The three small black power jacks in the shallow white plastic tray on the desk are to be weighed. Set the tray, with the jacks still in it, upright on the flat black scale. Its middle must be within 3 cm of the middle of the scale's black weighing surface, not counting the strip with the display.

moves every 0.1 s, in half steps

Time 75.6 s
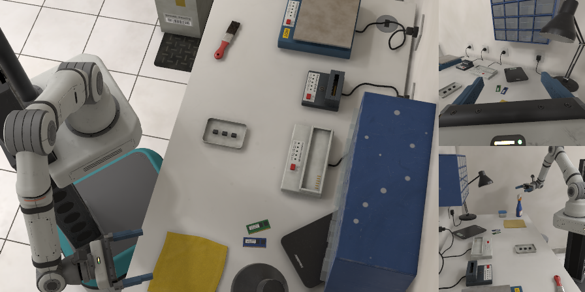C562 R440890380596512526527493404110e385810422

hold
R515496505501502504500
R540494514501506508500
R570488528500510515500
R588486538501514519500
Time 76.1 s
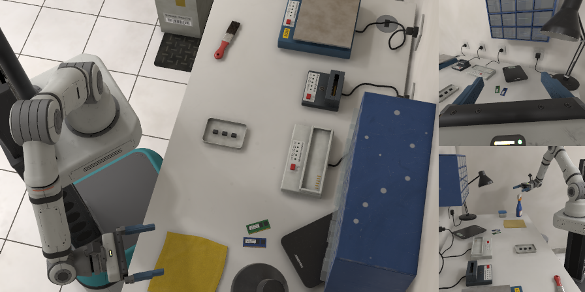C562 R447889382596517523524495403110e389805426

R596482546500516522500
R594484553501516523500
R591482560498514522500
R588482564498512522500
R584482570497512520500
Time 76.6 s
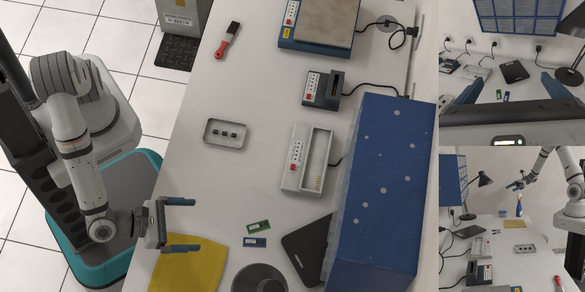C562 R470885396593535511512498401110e401791446

R579480574497512519500
R573480580497512519500
R568480583496512517500
R561480588498512516500
R556480592497510514500
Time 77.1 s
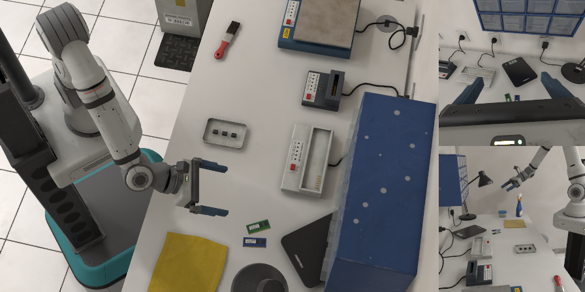C562 R489880416587549500502496400110e405781469

R550478596497510514500
R545478601496510512500
R537476604498510512500
R529478605497508510500
R521478606499508509500
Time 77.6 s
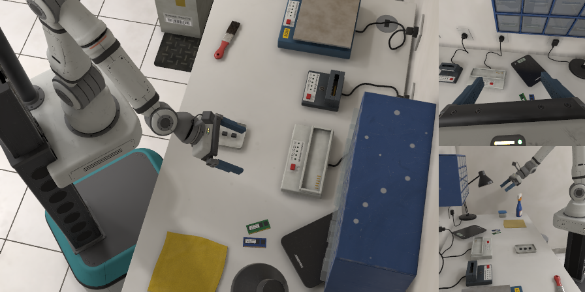C562 R499875441581558490493493400110e399777489

R515478608499508509500
R507476609501508508500
R499476610503508507500
R490476610505508507500
R484476610505506507500
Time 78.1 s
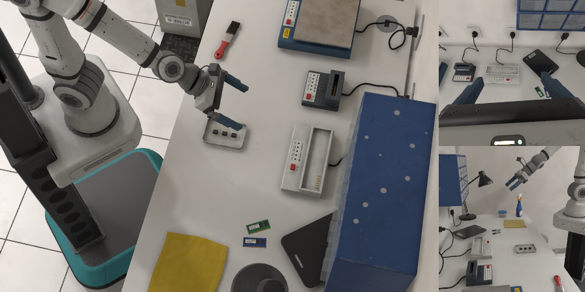C562 R500868471575564484485494401110e384776499

R477478608506506509500
R470478607506508510500
R463480606509508511500
R455478602511508511500
R457480586511508511500
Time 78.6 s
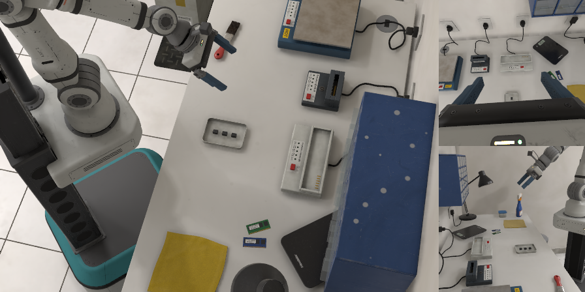C562 R490862497568571483478498403110e369778495

R464484562508506510500
R482492535
R493498514
hold
hold
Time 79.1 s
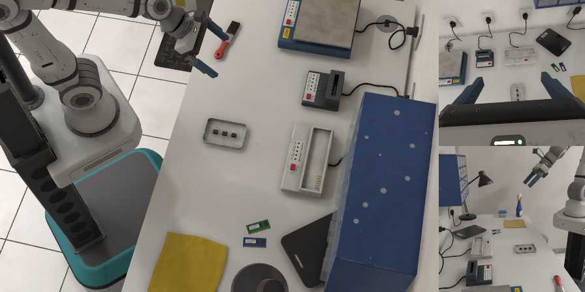C562 R487860503565574483476500403110e366778492

hold
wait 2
R502502499
R502508499e503508501
R500516500e500516500
R498522501e500526500
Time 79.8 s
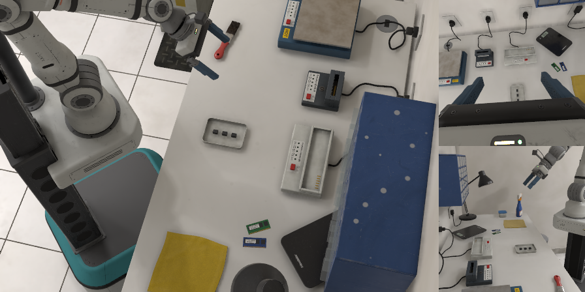C562 R487862503565574484476500403110e366780492

R500528500e500532500
R500538500e500540500
R501546502e503544501
R501552502e504544500
R500554500e505544502
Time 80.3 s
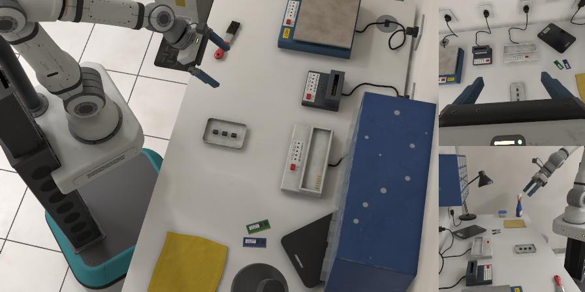C562 R487874503565574484476500403110e367789492

R500550500e503544501
R500544500e500544500
R500542500e500544500
R500544500e500544500
R500546500e500544500
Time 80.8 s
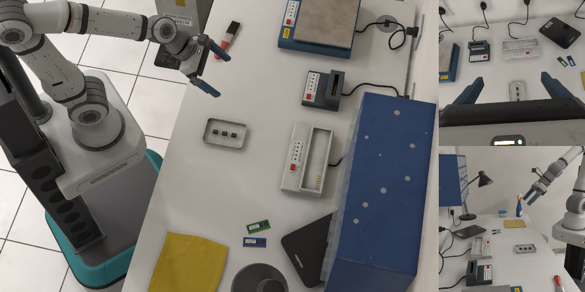C562 R487885503565574484476500403110e367800492

R500544500e500546500
R500544500e500546500
R500542500e498546501
R500544500e500546500
R500544500e500546500
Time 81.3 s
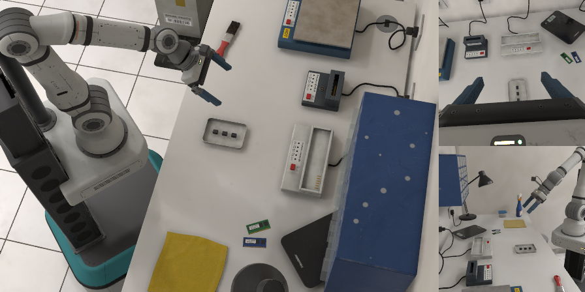C562 R487897503565574484476500403110e367812492

R500546500e500544500
R500546500e500544500
R500544500e500544500
R500542500e498544501
R500544500e500544500
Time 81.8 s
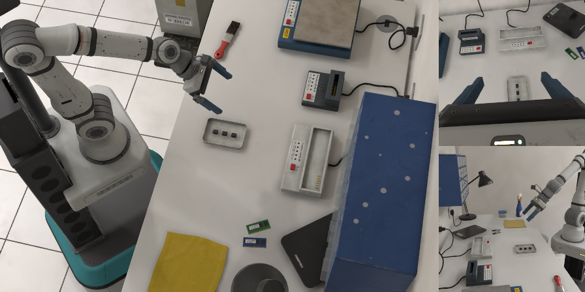C562 R487908503565574484476500403110e367823492

R500544500e500544500
R500542500e500544500
R500542500e500544500
R500542500e500544500
R500544500e500544500
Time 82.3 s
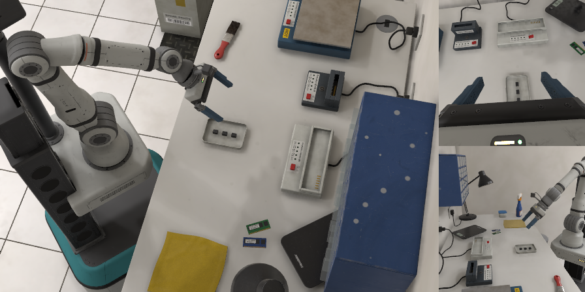C562 R487919503565574484476500403110e367834492

R500544500e500544500
R500546500e500544500
R500544500e500544500
R500542500e498544501
R500540500e498544501
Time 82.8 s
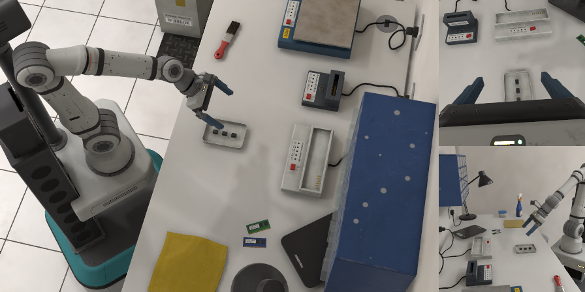C562 R487930503565574484476500403110e367845492

R500544500e500544500
R500544500e500544500
R500544500e500544500
R500542500e500544500
R500538500e497544499
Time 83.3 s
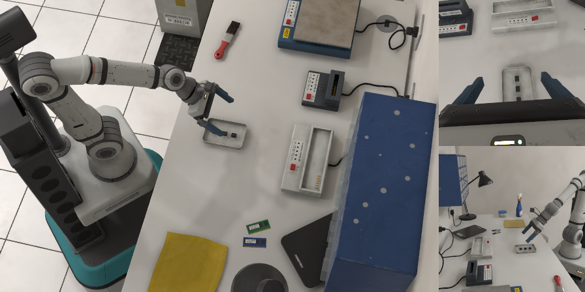C562 R487941503565574484476500403110e367856492

R500532500e495546498
R500524500e495536498
R500516500e497522499
hold
hold
